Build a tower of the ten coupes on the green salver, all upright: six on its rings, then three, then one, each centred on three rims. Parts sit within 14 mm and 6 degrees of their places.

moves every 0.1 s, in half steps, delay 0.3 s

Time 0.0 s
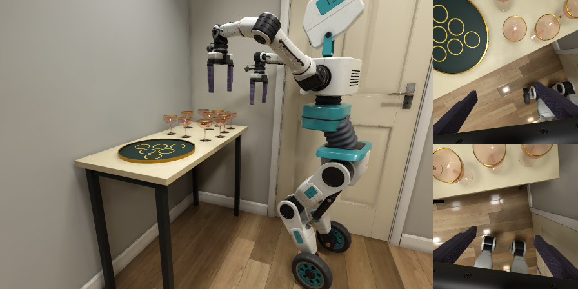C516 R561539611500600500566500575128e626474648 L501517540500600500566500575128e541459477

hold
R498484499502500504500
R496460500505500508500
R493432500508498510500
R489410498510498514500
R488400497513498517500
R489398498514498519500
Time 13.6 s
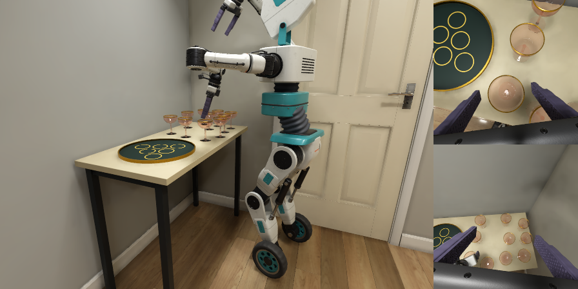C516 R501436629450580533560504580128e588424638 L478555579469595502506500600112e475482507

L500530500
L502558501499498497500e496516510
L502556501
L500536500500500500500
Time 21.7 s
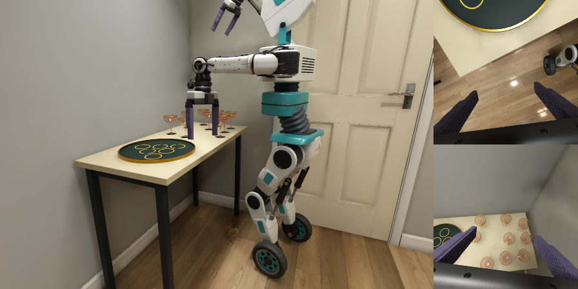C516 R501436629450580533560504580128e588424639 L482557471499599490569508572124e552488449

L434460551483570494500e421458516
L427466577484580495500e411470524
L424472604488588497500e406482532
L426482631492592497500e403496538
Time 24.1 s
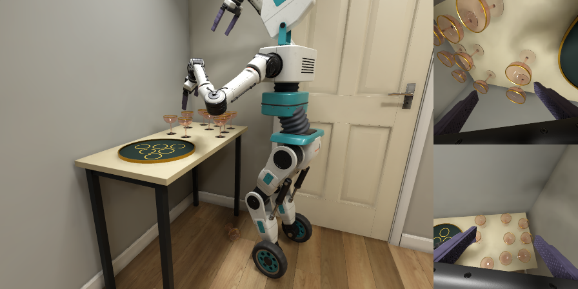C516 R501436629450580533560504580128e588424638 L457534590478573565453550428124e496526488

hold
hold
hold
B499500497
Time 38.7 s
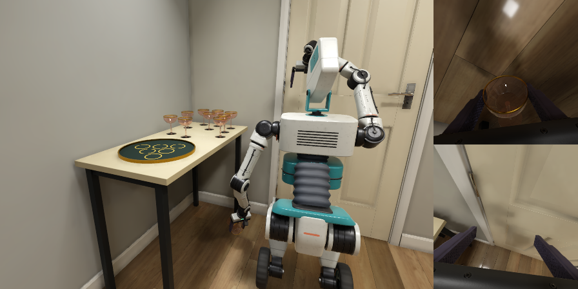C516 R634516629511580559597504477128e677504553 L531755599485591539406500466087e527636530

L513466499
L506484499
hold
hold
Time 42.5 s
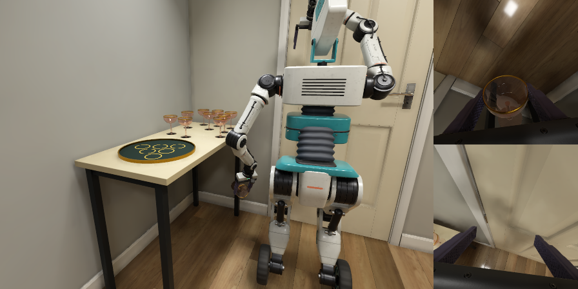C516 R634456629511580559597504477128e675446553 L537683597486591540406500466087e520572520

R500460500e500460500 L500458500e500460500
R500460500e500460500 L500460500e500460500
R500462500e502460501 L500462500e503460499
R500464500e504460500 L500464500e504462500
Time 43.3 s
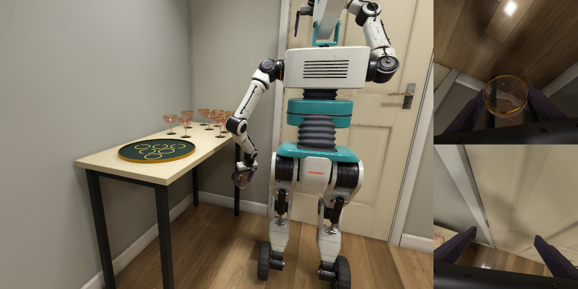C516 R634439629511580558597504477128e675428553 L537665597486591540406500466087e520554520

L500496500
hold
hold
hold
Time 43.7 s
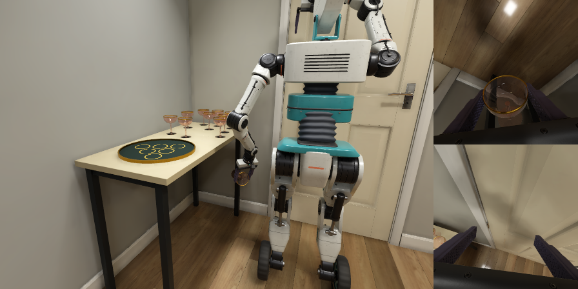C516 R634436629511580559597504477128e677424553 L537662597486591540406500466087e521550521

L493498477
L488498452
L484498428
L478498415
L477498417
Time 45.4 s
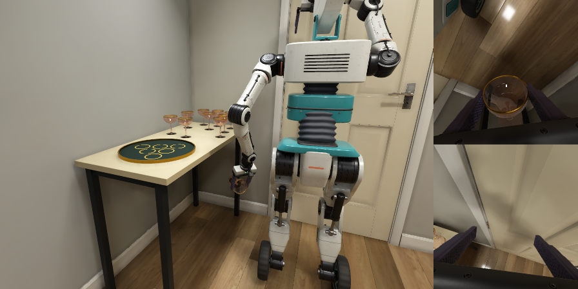C516 R634436629511580559597504477128e677424553 L530662569486591540406500466087e521540502

B513501537
R499500502 B515501545
L499500497 B518501552
B520501559
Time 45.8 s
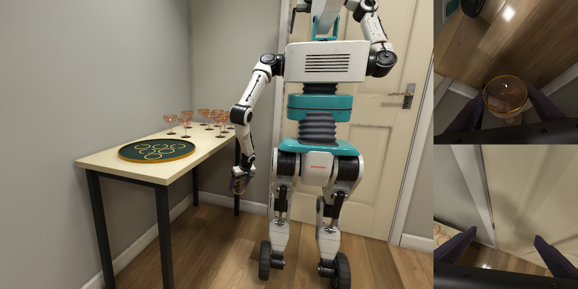C516 R626436634506580559599504484128e675424559 L527662566483591538409500459087e523540500

R500500500 B522501564
B523501569
B525502573
R498500499 B526502576
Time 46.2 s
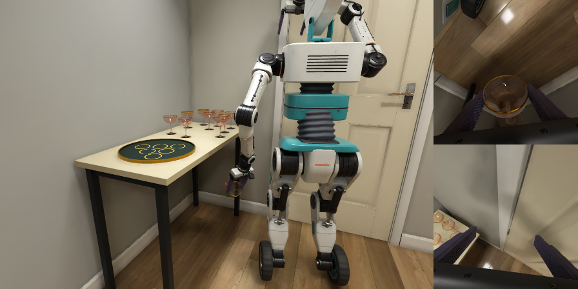C516 R605436643495580559600504503128e666424581 L521662558476591534418500442087e530540491

R497500501 B527502579
B527502580
B527502581
B527502580
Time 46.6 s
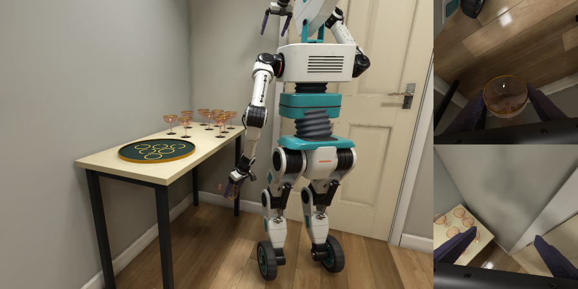C516 R577436649481580556596504527128e651424603 L515662546469591528434500425087e539540483

B527502579
B526502577
B525502574
B523502569
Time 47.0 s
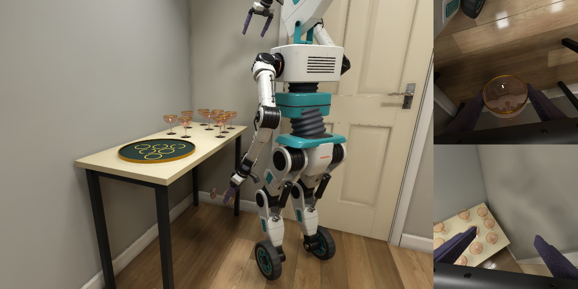C516 R550436648470580551588504547128e635424617 L513662535463591520452500412087e548540479

B522501564
B520501559
B518501553
B515501546
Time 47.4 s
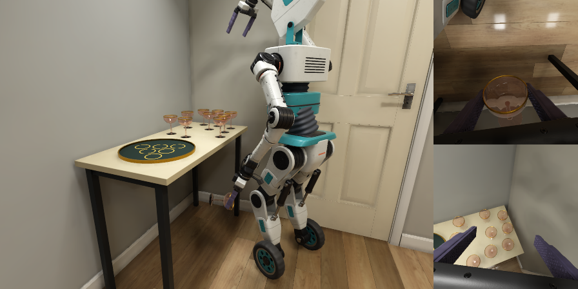C516 R524436642459580543576504565128e613424630 L512662522460591512473500404087e560540476

B513500538
R502500501 L499498502 B510500530
B507500522
R502498501 B505500514
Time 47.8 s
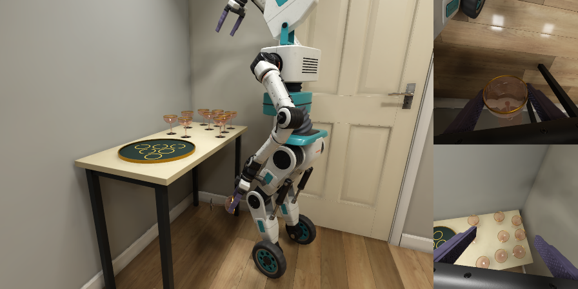C516 R505436633452580536564504577128e593424637 L514662513458591505489500401087e570540476

R503498499
hold
R502500501
hold
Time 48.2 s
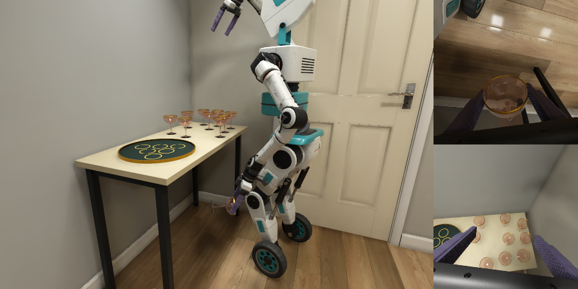C516 R501436630451580533560504580128e588424639 L515662511458591503494500400087e573540476

hold
L495498492502490501500
L492498483503480502500
L489496476503470502500
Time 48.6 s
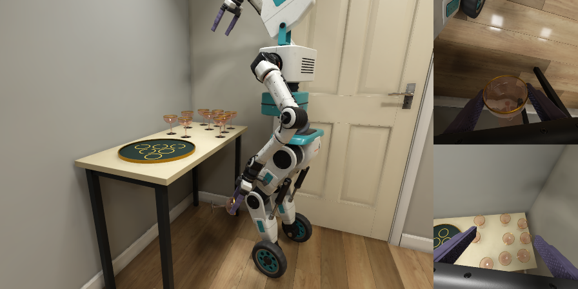C516 R501436630451580533560504580128e588424639 L515662511458591503494500400087e573540476

L485496471505464503500
L482494472507464504500
L483494468507464504500
L481494467507464504500
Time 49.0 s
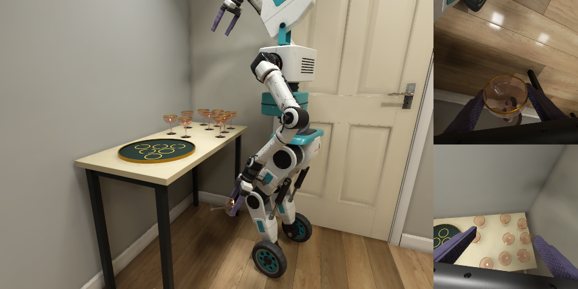C516 R501436630451580533560504580128e588424639 L512661506457590497515504401087e576541479

L479492465507464504500
L480490464506464506500
L479490463507464507500
L478490460507464507500
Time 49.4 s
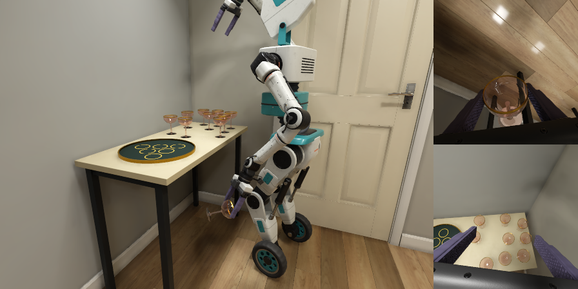C516 R501436630451580533560504580128e588424639 L508660499457589489542510410087e578541481

L476488459507464507500
L476484456506464509500e510506514
L477482454508464510500e509506513
L475480453510464511500e505502508
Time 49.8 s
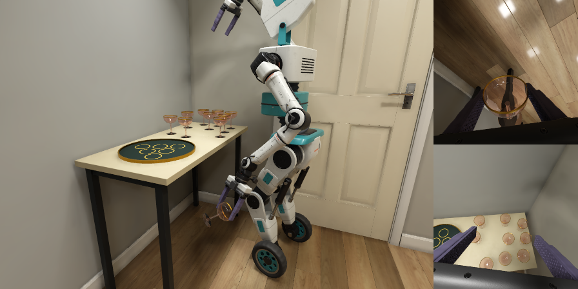C516 R501436630451580533560504580128e588424639 L503658490456588482564517426087e580542483

L473478452510466511500e502502504
L473476450510466511500e501502503
L474472448510466511500
L472468447509466513500
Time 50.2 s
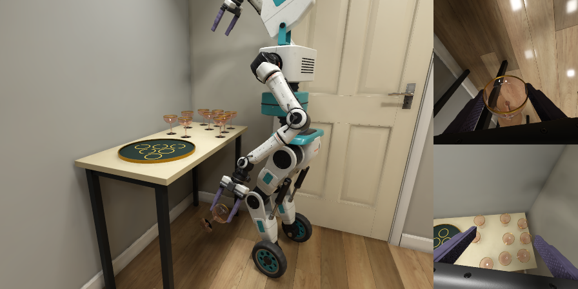C516 R501436630451580533560504580128e588424639 L498654481455587477579526445087e581543484

L471464446510466514500
L472460447512466515500
L472458444510468514500
L473454445511468516500
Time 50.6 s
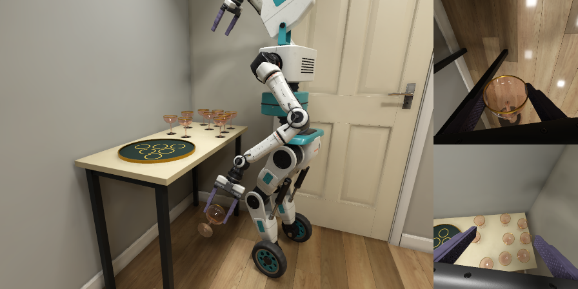C516 R501436630451580533560504580128e588424639 L492648470455585472588537470087e580543484

L472448447511468516500e503494495
L474444448511470516500e504492493
L473440450513470517500e504490490
L476436452514470519500e505490492
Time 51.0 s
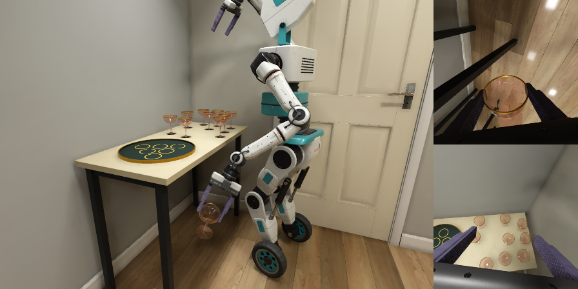C516 R501436630451580533560504580128e588424639 L486638458453582469587549496087e580541481

L475434453514470519500e504492493
L476430456513470517500e503492495
L476428459513470517500e503492495
L477424462514472519500e503494495
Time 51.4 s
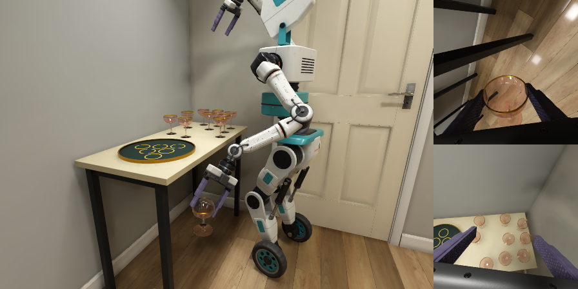C516 R501436630451580533560504580128e588424639 L480623445450579466577559525087e581538479

L478422464515472521500
L477420469515472521500
L478418472514472519500
L476416475514472519500
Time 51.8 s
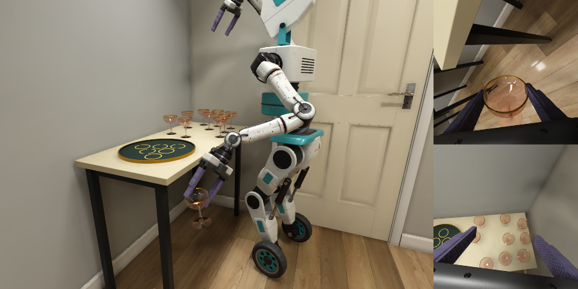C516 R501436630451580533560504580128e588424639 L475606437447576464559565548087e582536477

L472414480515472521500
L472412484515474521500
L471412489515474521500
L469412497517474522500
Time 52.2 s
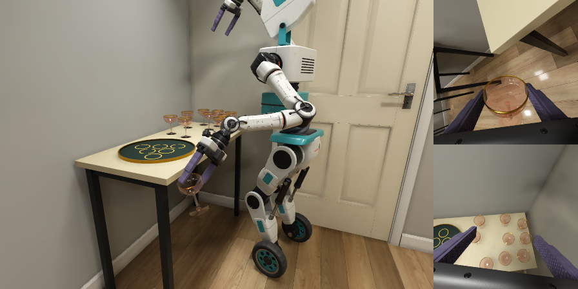C516 R501436630451580533560504580128e588424639 L469588432444573461537565567087e580536477

L466412505517474522500
L464414515518476521500
L458416525517476522500
L455420538517476522500
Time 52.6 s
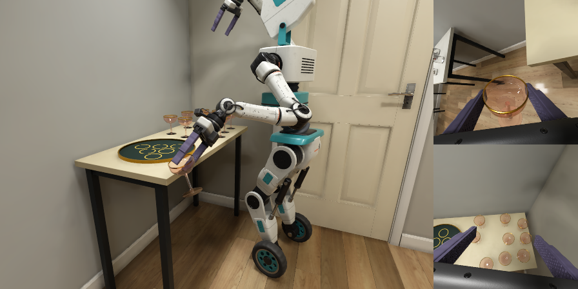C516 R501436630451580533560504580128e588424639 L463569431440568458512559580087e574538476

L453428548518476523500
L452438560518476523500
L450448570518476523500
L447460580518478523500
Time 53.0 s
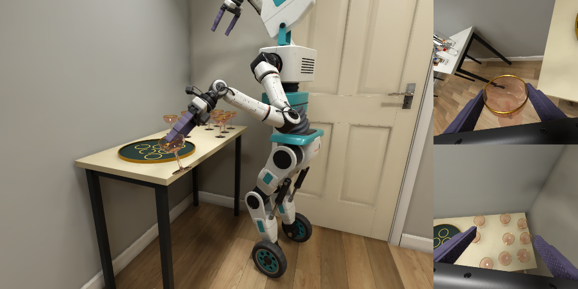C516 R501436630451580533560504580128e588424639 L453551439437564456487547587087e562543476

L446472589520480525500
L447482594520480525500
L448488597520480525500
L448496597518482523500
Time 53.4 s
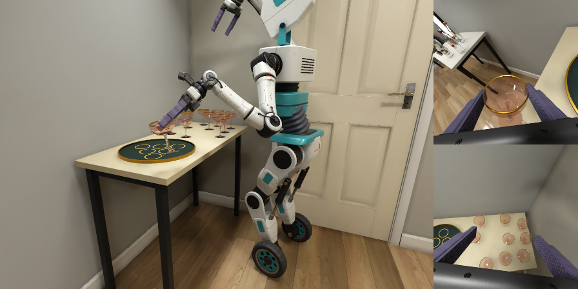C516 R501436630451580533560504580128e588424639 L443543453434559454467532589087e549547480

L449504598517484522500e447516554
L451512599516488520500e456514555
L452516598513492517500e461512558
L456524591508496510500e465510551
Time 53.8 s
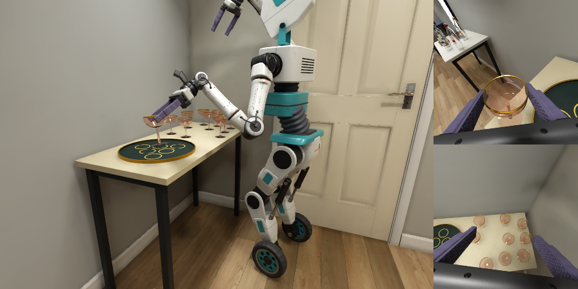C516 R501436630451580533560504580128e588424639 L430541478431553451447510584087e532554494

L463532581e472506544
L473534557e485504531
L486530534e499504516
L495518516
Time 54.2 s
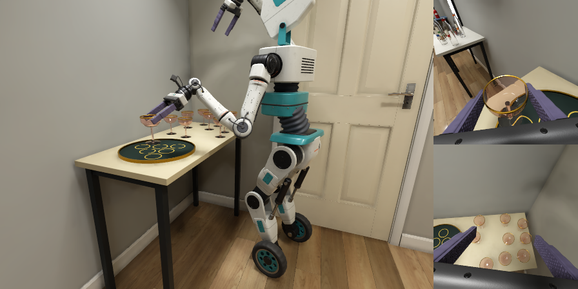C516 R501436630451580533560504580128e588424639 L422545496429551451443500582087e525556503

hold
hold
hold
L501518491
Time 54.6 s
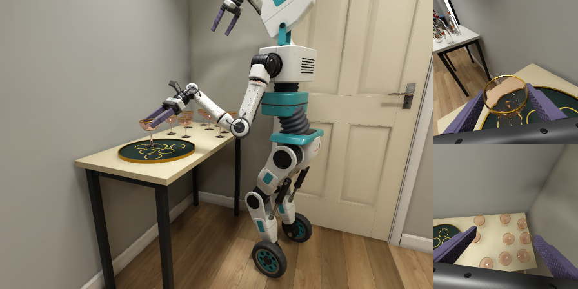C516 R501436630451580533560504580128e588424639 L419551502429551451443500582087e524557507

L501536487
L501542487
L501538491499498502500
L502532497
L501524498500500500500
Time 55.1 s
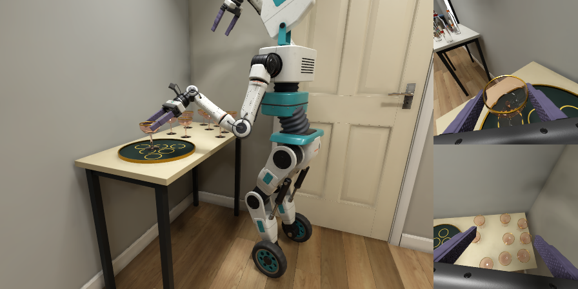C516 R501436630451580533560504580128e588424639 L419555501429551452444500583087e526558507

L501516498
L500510500
hold
hold
